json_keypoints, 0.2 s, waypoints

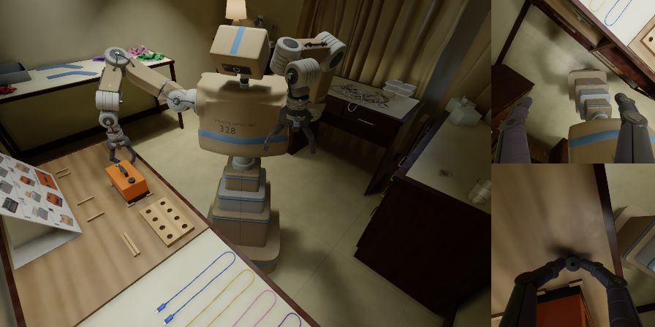R 191 -530 840, 0 0 -100, -50 87 0, 19, tips 0 -19 146, 0 17 146. L 371 173 1113, 0 0 -100, 0 -100 0, 126, tips 0 75 146, 0 -74 147. Base. Camera 995 81 1556, -77 -6 -64, -9 100 2
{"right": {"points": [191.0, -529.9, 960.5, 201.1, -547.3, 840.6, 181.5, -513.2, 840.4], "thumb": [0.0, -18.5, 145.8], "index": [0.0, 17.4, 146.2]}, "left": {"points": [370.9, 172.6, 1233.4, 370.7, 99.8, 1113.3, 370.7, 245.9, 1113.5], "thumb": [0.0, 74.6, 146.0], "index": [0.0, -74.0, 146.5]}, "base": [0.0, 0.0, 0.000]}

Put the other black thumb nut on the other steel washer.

{"right": {"points": [191.2, -530.0, 994.2, 197.6, -541.1, 874.2, 185.2, -519.5, 874.2], "thumb": [0.0, -8.0, 142.1], "index": [0.0, 1.5, 140.4]}, "left": {"points": [371.1, 172.8, 1233.4, 370.8, 99.8, 1113.4, 370.8, 245.9, 1113.4]}}
